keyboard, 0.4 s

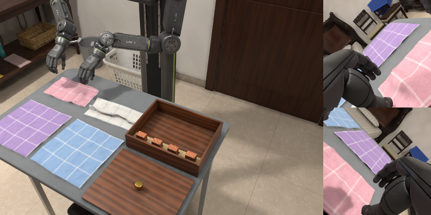R -489 764 1142, -9 97 -22, -34 -23 -91, 42, tips 13 12 104, 18 66 105, 3 67 105, -10 67 102, -23 68 92. L -342 764 1060, -14 97 -18, 61 23 76, 42, tips 13 -12 105, 17 -66 105, 3 -66 105, -10 -67 102, -23 -68 92. Base. Camera 848, 0 66 75, 100 0 0

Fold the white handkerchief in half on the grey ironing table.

R> d5 r1 s3 i1 q1 x1 L> d5 s3 x1
